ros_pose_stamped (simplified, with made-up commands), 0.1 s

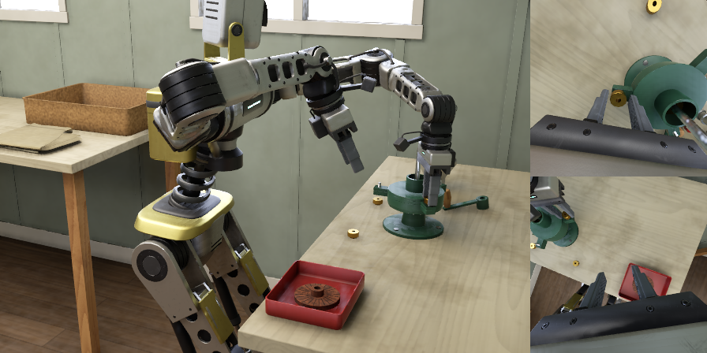R 379 -141 1064, 36 21 -91, 50 -86 0, 46. L 507 117 917, 0 0 -100, -38 93 0, 36. Base. Camera 637 -1287 1425, -34 88 -32, 93 36 0
right_pose: {position: {x: 0.3787, y: -0.1414, z: 1.0638}, orientation: {x: -0.942, y: -0.255, z: -0.209, w: 0.057}}
right_gripper: {position: 0.0458}
left_pose: {position: {x: 0.5068, y: 0.1168, z: 0.9167}, orientation: {x: 0.192, y: -0.981, z: -0.001, w: 0.001}}
left_gripper: {position: 0.0357}
base: {forward: 0.0000, left: 0.0000, turn_left: 0.000}

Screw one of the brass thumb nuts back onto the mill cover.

right_pose: {position: {x: 0.3785, y: -0.1415, z: 1.0634}, orientation: {x: -0.942, y: -0.255, z: -0.209, w: 0.057}}
left_pose: {position: {x: 0.5071, y: 0.1158, z: 0.9167}, orientation: {x: 0.187, y: -0.982, z: -0.001, w: 0.001}}
left_gripper: {position: 0.0137}
base: {forward: -0.0001, left: 0.0000, turn_left: 0.000}
